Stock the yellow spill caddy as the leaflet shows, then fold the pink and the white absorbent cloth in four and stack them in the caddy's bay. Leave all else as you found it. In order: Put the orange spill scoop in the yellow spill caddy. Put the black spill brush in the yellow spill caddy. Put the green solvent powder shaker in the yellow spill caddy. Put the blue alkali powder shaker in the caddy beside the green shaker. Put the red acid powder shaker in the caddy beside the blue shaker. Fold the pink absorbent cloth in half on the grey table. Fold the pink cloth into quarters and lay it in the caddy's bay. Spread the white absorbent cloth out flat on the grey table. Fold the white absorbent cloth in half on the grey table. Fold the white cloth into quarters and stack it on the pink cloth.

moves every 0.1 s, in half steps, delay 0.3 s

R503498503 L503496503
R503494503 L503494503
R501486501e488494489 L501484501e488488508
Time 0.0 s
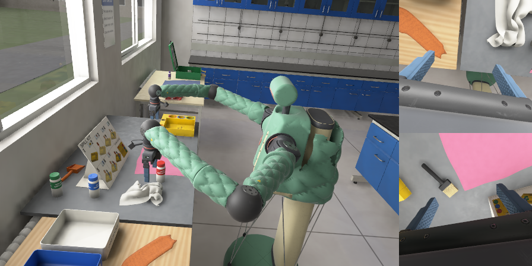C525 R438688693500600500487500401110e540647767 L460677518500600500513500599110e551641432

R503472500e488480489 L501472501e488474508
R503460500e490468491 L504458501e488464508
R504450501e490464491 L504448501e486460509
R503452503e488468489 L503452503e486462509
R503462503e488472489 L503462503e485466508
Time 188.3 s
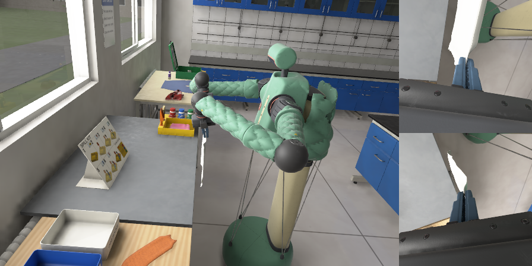C525 R523653651519595474598480499003e512647781 L521653575521594526598479498003e593613467

hold
hold
hold
hold
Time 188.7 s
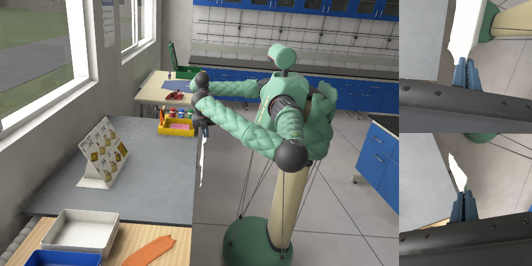C525 R522653651519595474598480499003e512647781 L521653575521594526598479498003e593613467

hold
hold
hold
hold
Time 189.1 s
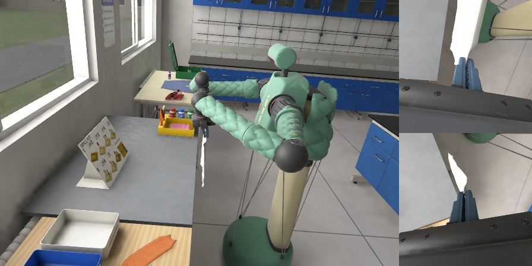C525 R523653651519595474598480499003e512647781 L521653575521594526598479498003e593613467

hold
hold
hold
R501526501 L501526501
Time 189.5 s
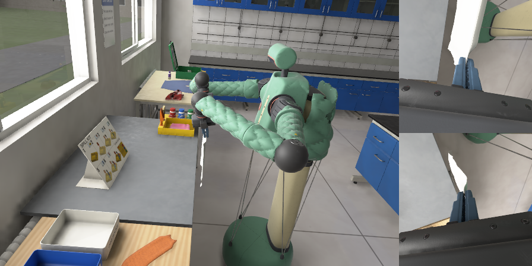C525 R523653651519595474598480499003e512647781 L521653575521594526598479498003e593613467

R501558501 L499558501
R501580501 L500580500
R499582501500500500500 L499582501499498501500
R499586501 L500586500
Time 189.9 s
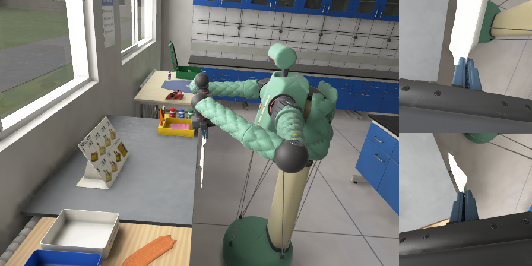C525 R522659650519595474598480499003e513651782 L521659575521594526598479498003e593615467

R500588503 L500586500499500501500
R499590501500500500500 L499588501e480514507
R494588503 L494586500e476508508
R486584503 L486584501
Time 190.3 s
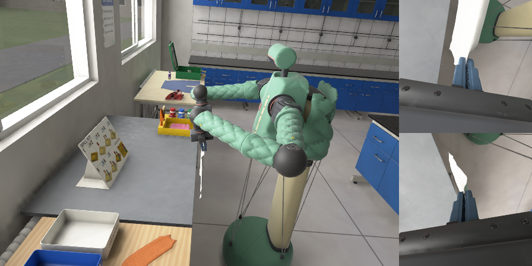C525 R522677650520595474598479499003e518662784 L520677575520594526598479499003e593619466

R478582504 L477582501
R465578503 L465578503
R453572503 L453570501
R441560503 L441560503
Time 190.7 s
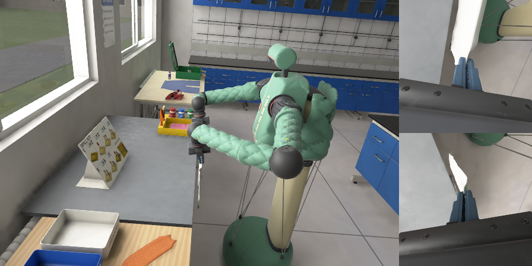C525 R519695650520594474598479499003e523671786 L517695575521594526598479499003e588621468

R429550503 L429550503
R421536503 L421536503e424508533
R417522505 L418522504e425500534
R412510504 L414510505
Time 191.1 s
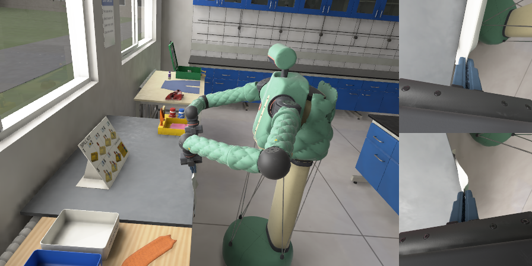C525 R505710650520594474598479499003e525676786 L503710575521594526598479499003e577624472

R412502504 L415504504
R410498504 L412500504
R410496504e473484470 L411496502
R410496504e472484466 L410496504e428502546
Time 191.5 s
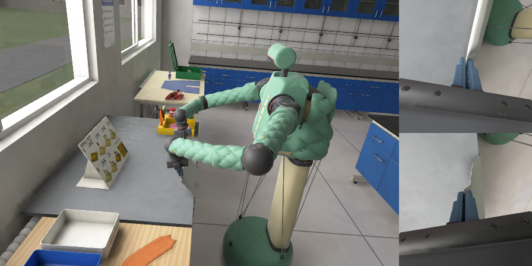C525 R489713651520594474598479499003e523675782 L487713575521594526598479499003e564624478

R408496505e473486462 L410498504e427500547
R410496504e474488457 L411496505e429504551
R414498505e473488456 L415498504e431510551
R412498504e473488453 L412498504e432512554
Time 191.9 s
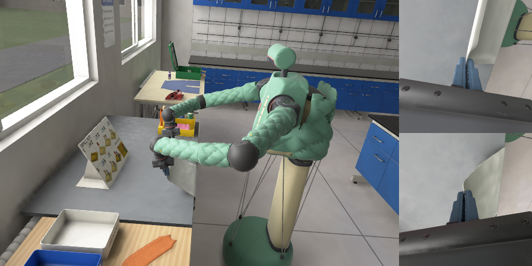C525 R470714651520594474598479499003e518672777 L468714576521594526598479499003e552625485

R415496504 L414498502e432512557
R418494504 L418496504
R429496503 L431496504
R458494505 L459494503
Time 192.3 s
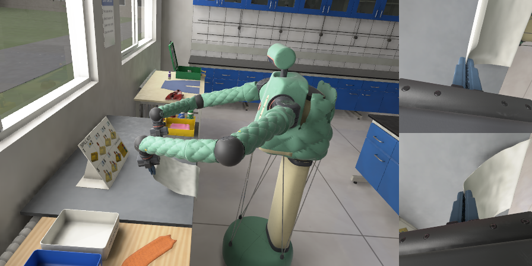C525 R451714651520594474598479499003e513669769 L450714576521594526598479499003e540625494

hold
hold
R504494501
hold
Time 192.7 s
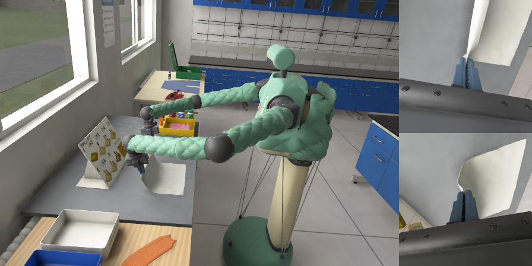C525 R441714651520595474598479499003e510668765 L440714576521594526598479499003e534626499

hold
R499500501 L500500500
R497500500 L499500499
R499498501
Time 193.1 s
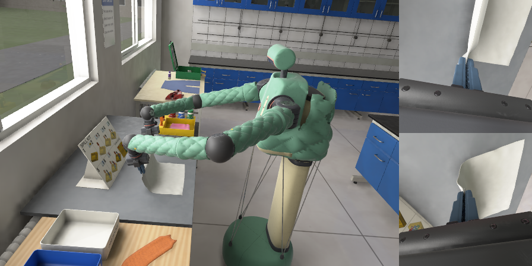C525 R441714651520595474598479499003e510668765 L440714576520595526598479499003e534626499

hold
L501496501
L501496501
hold
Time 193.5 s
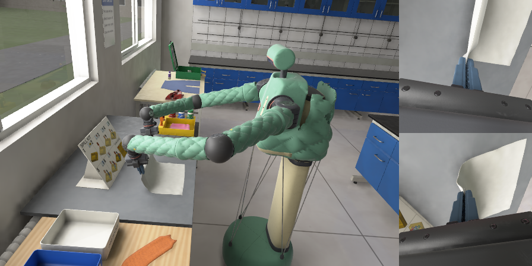C525 R440714651520595474598479499003e510668764 L439715576520595526598479499003e534627499

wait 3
R530498503499500507500 L531498501499500507500
R558500502499500516500 L559498500498500517500
R579502502500500527500 L582502499500500527500
R582504502500500533500 L586504501500500533500e571502443
